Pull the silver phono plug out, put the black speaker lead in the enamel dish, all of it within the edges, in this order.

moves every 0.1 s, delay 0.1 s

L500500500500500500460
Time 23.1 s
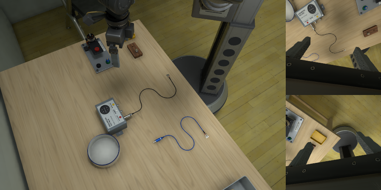C560 R464659493500600500521500598110e518574532 L481650374500600500521500598110e540569355

L500503499500499501460
L501507496500497501460e503502497
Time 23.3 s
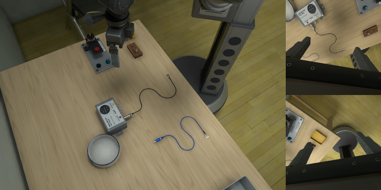C560 R464659493500600500521500598110e518574532 L481650374500600500521500598110e540569355

L503516490500494502500e507504494
L505526484499489504460e510512487
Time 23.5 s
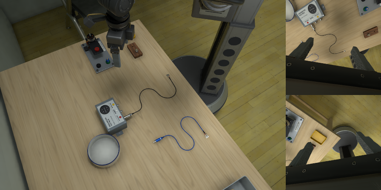C560 R464659493500600500521500598110e518574532 L481651373499600500518500598089e541570354

L506537478499485506460
L507544474499483507461
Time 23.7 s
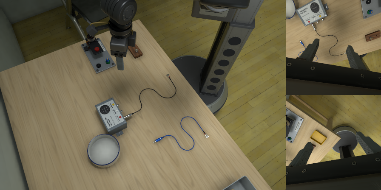C560 R464659493500600500521500598110e518574532 L482657369496600499510501599062e542572352

L508548471499481507500
L508548471499481507500
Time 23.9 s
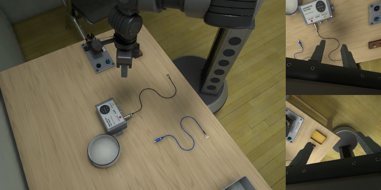C560 R464659493500600500521500598110e518574532 L484666364492600498498502600033e545579346

L508547471498481507500
L508548471498481508500
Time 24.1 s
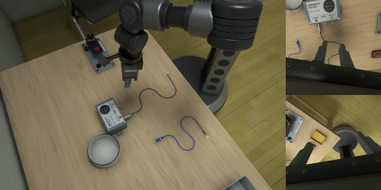C560 R464659493500600500521500598110e518574532 L485676358487599497485502599030e548587341

L507546473498481507500
L506545475498482507500
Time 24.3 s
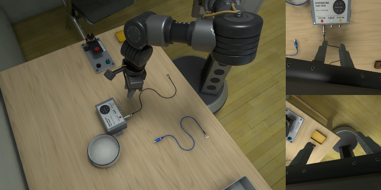C560 R464659493500600500521500598110e518574532 L486685352483598494472501596030e551595337

L503539480498485506500
L500532486499488505500
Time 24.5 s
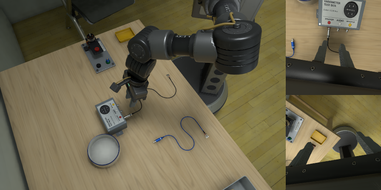C560 R464659493500600500521500598110e518574532 L487694348480597490461501592030e552600334

L498523492499492503500
L498515496
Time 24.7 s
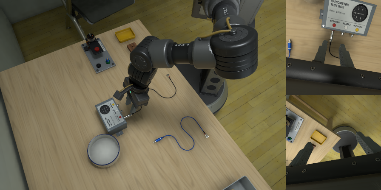C560 R464659493500600500521500598110e518574532 L487700345478597489454500589030e552603333

L499508498
hold
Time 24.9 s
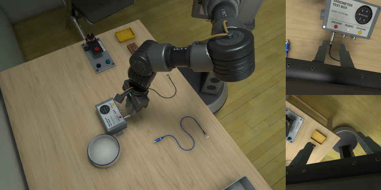C560 R464659493500600500521500598110e518574532 L486703345477597488452500588030e551605333

hold
hold
hold
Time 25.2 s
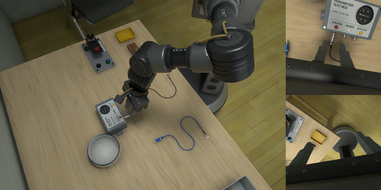C560 R464659493500600500521500598110e518574532 L486703345477597488452500588030e551605333

L499505499
L498510498
L496518497
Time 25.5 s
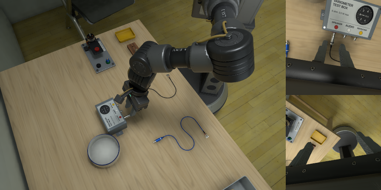C560 R464659493500600500521500598110e518574532 L486704344477597487453500588030e551606333

L496523497
L496521497
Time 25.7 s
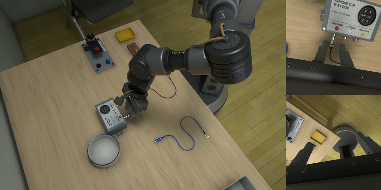C560 R464659493500600500521500598110e518574532 L486707344477597488453500588030e550608332

L497514498
L499506499
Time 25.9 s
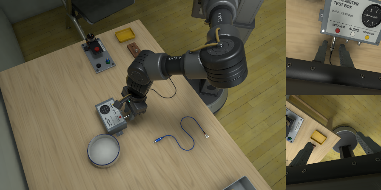C560 R464659493500600500521500598110e518574532 L485712343477597488453500588030e548611332

hold
hold
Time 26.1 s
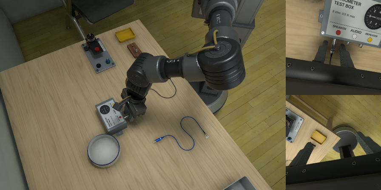C560 R464659493500600500521500598110e518574532 L484713343477597488453500588030e548612332

hold
hold
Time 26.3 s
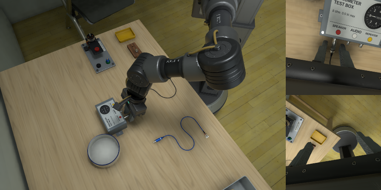C560 R464659493500600500521500598110e518574532 L484713343477597488453500588030e548612332

L500500500500500500470
hold
hold
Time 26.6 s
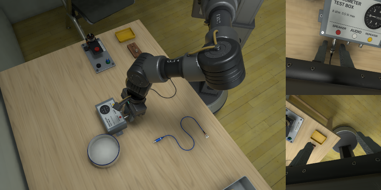C560 R464659493500600500521500598110e518574532 L484713343477597488453500588029e548612332

hold
hold
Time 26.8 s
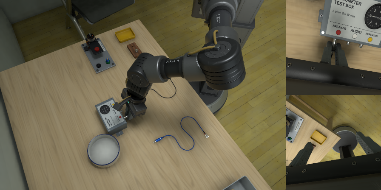C560 R464659493500600500521500598110e518574532 L484713343477597488453500588010e548612332

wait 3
L502500502
L504500503
L508500506
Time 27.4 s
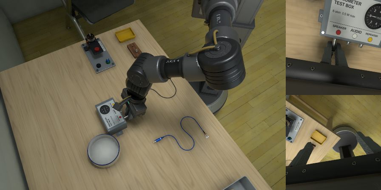C560 R464659493500600500521500598110e518574532 L484713343477597487452500588010e548612332

L513500508
L517499511
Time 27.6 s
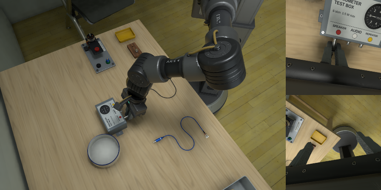C560 R463659492500600500521500598110e518574532 L484713343476596487452500588010e548611332

L521499513
L524499515
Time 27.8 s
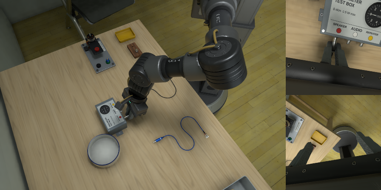C560 R463659492500600500521500598110e518574532 L486713343476596487452500588010e549610332

R502499502 L521496511
L518489507500500500500
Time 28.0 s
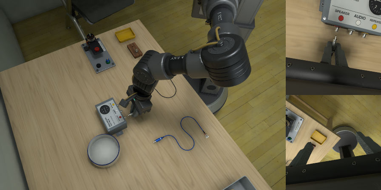C560 R464659493500600500521500598110e518574531 L491713347477597487452500588010e550608332

L515477503500501501500
R500500500 L511461498498502502500
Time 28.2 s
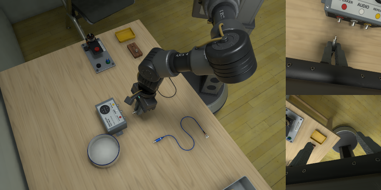C560 R464659493500600500521500598110e518574532 L495712348477597487453500588010e552605333

L508449494497503503500
L503443491496504503500
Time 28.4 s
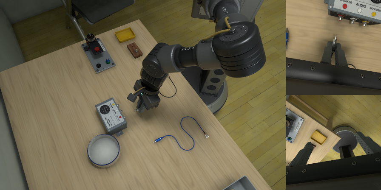C560 R463659493500600500521500598110e518574532 L497705348476596487454501589010e556599334

L498441489497504503500
L495442490497504503500
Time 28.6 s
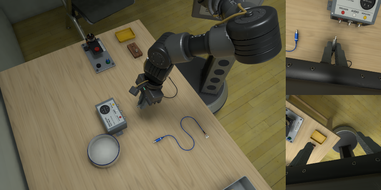C560 R464658493500600500521500598110e518574532 L498694346473595485456502590010e562591337

R499500500 L494442492497504504500
L494442495496504504500
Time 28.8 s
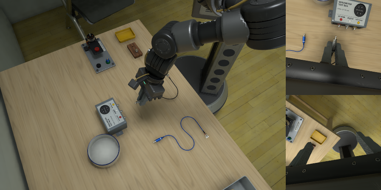C560 R464659493500600500521500598110e518574532 L497683344471594484458503591010e567584341

L496442496496504504500
L498441495496504503500e525482517
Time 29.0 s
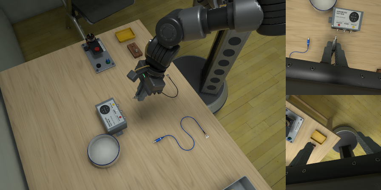C560 R464659493500600500521500598110e518574532 L496671343468593482461504592010e572578345

L500440492496504503500e529496508
L503440489496504503500e527509499
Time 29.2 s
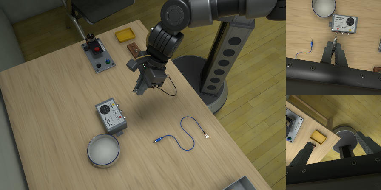C560 R464659493500600500521500598110e518574532 L495660342465592481463506593010e577573349

L504441486497504504500e523507500
L502446482497504504500e514504501
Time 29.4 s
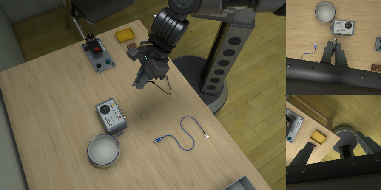C560 R464659493500600500521500598110e518574532 L496648340462590479466507594010e583575349

L497451479496504503500e505500501
L490460476496504503500
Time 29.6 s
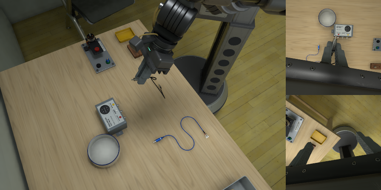C560 R464658493500600500521500598110e518574532 L496637337459589479468508594010e586575349

L482468473496504503500
L474475470496503504500
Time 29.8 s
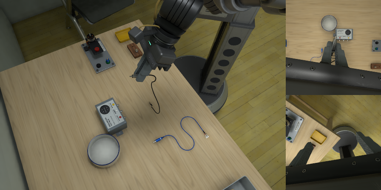C560 R464658493500600500521500598110e518574532 L495628332457587478471510595010e586575349

L468478468496503504500
L463478467496504504500
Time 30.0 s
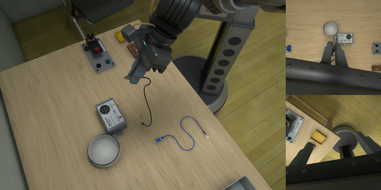C560 R464659493500600500521500598110e518574532 L490623327454586477473511596010e582574350

L460475468496504504500
L458470469495504504500
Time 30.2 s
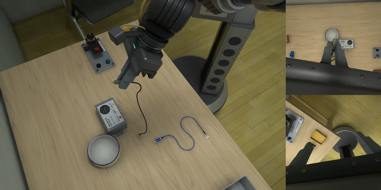C560 R464659493500600500521500598110e518574532 L483619320452584477475512596010e576572349

L457467471495504504500
L458467474495504504500
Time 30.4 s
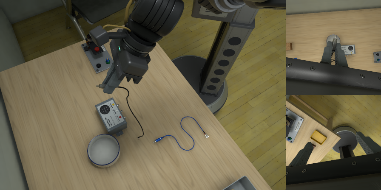C560 R464659493500600500521500598110e518574532 L475613314449583476478514596010e568570351

L460471478496503504500
L463480484496503504500
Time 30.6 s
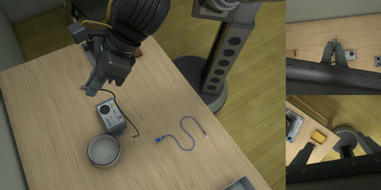C560 R464659493500600500521500598110e518574532 L467607309447581475480517597010e559567353

L467490489496503504500
L473500494497503504500
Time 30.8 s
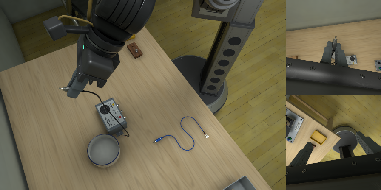C560 R464659493500600500521500598110e518574532 L460602306444579475482518597010e551566355

L479506498498502503500
L486509501498501502500
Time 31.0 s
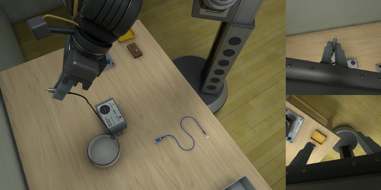C560 R464659493500600500521500598110e518574532 L454602304442577474483520597010e546567356

L491508502499501501500
L495505502
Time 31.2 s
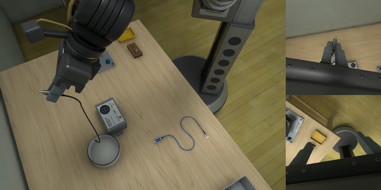C560 R464659493500600500521500598110e518574532 L451604304441576474484521596010e545568355

hold
hold
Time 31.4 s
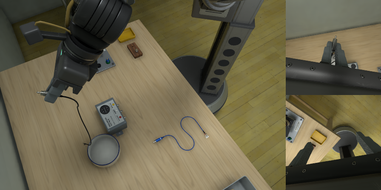C560 R464659493500600500521500598110e518574532 L449605305440576474484521596010e544569354

hold
hold
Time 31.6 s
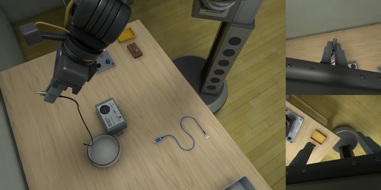C560 R464659493500600500521500598110e518574532 L449605305440576474484521597010e544569354

hold
hold
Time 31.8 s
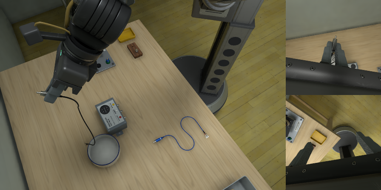C560 R464659493500600500521500598110e518574532 L449605305440576474484521597010e544569354

hold
hold
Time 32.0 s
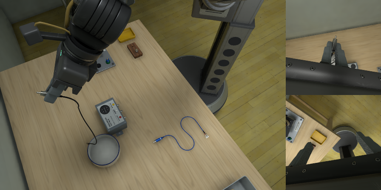C560 R464659493500600500521500598110e518574532 L449605305440576474484521597010e544569354

hold
hold
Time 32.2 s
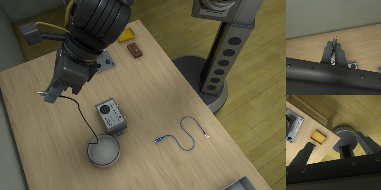C560 R464659493500600500521500598110e518574532 L449605305440576474484521597010e544569354

hold
hold
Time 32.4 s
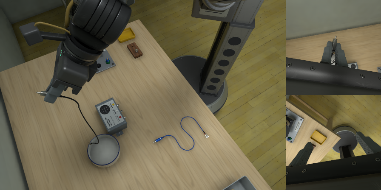C560 R464659493500600500521500598110e518574532 L449605305440576474484521597010e544569354

hold
hold
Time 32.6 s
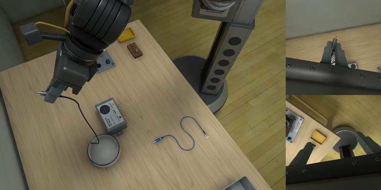C560 R464659493500600500521500598110e518574532 L449605305440576474484521597010e544569354

hold
hold
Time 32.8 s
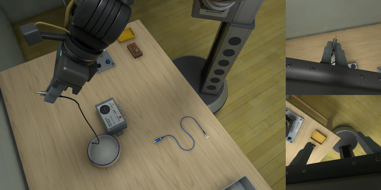C560 R464659493500600500521500598110e518574532 L449605305440576474484521597010e544569354

hold
hold
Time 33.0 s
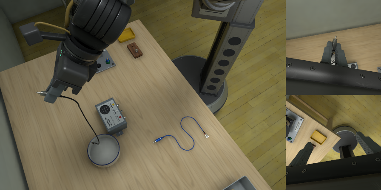C560 R464659493500600500521500598110e518574532 L449605305440576474484521597010e544569354

hold
hold
